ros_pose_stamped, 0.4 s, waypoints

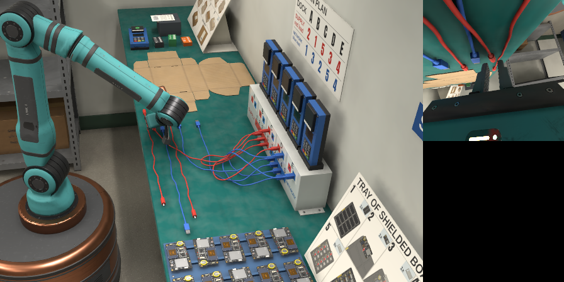R 474 -26 32, -21 72 -66, -96 -28 1, 18. Base. Camera 305 -1656 1098, 19 80 -57, 98 -21 3
pose: {position: {x: 0.4736, y: -0.0258, z: 0.0317}, orientation: {x: -0.728, y: 0.549, z: 0.330, w: 0.245}}
gripper: {position: 0.0177}
base: {forward: 0.0000, left: 0.0000, turn_left: 0.000}

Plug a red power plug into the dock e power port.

pose: {position: {x: 0.4723, y: -0.0233, z: 0.0158}, orientation: {x: -0.728, y: 0.551, z: 0.325, w: 0.245}}
base: {forward: 0.0001, left: -0.0001, turn_left: 0.000}
